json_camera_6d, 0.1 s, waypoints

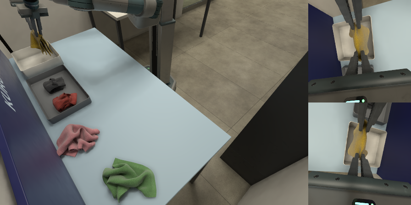R -752 -465 1064, -2 83 56, -72 37 -58, 9. L -685 -407 1016, -30 58 75, 73 -37 58, 11. Base. Camera 765, 0 -62 -79
{"right": {"position": [-0.752, -0.465, 1.064], "rotation": [0.692, 0.418, -0.589, -0.722, 0.373, -0.583], "gripper": 0.009}, "left": {"position": [-0.685, -0.407, 1.016], "rotation": [-0.617, -0.723, 0.311, 0.726, -0.370, 0.580], "gripper": 0.011}, "base": [0.000, 0.000, 0.000]}

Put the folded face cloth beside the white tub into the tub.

{"right": {"position": [-0.802, -0.433, 1.052], "rotation": [0.693, 0.423, -0.583, -0.716, 0.319, -0.620], "gripper": 0.006}, "left": {"position": [-0.735, -0.375, 1.005], "rotation": [-0.611, -0.727, 0.314, 0.724, -0.352, 0.593], "gripper": 0.006}, "base": [0.000, 0.000, 0.000]}
